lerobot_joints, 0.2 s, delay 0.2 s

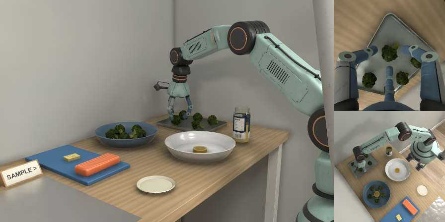R joints 16 37 60 2 62 68, 624 -182 899, 16 -6 -99, 10 -99 8, 56, tips 0 -36 147, 31 18 147, -31 18 147. Torso joints 155. Base. Camera -208 927 1238, 61 -76 -23, -78 -62 -1
{"j1.pos": 15.9, "j2.pos": 37.4, "j3.pos": 60.5, "j4.pos": 2.3, "j5.pos": 61.7, "j6.pos": 67.8, "grip.pos": 40, "thumb_x.pos": 0.0, "thumb_y.pos": -36.1, "thumb_z.pos": 146.8, "index_x.pos": 31.4, "index_y.pos": 18.2, "index_z.pos": 146.8, "middle_x.pos": -31.2, "middle_y.pos": 18.2, "middle_z.pos": 146.8, "t1.pos": 155.4, "forward.pos": 0.0, "left.pos": 0.0, "turn_left.pos": 0.0}

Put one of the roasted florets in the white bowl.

{"j1.pos": 16.0, "j2.pos": 38.6, "j3.pos": 61.4, "j4.pos": 2.6, "j5.pos": 59.2, "j6.pos": 66.7, "grip.pos": 40, "thumb_x.pos": 0.0, "thumb_y.pos": -36.2, "thumb_z.pos": 146.8, "index_x.pos": 31.7, "index_y.pos": 18.3, "index_z.pos": 146.8, "middle_x.pos": -31.7, "middle_y.pos": 18.2, "middle_z.pos": 146.8, "t1.pos": 155.4, "forward.pos": 0.0, "left.pos": 0.0, "turn_left.pos": 0.0}
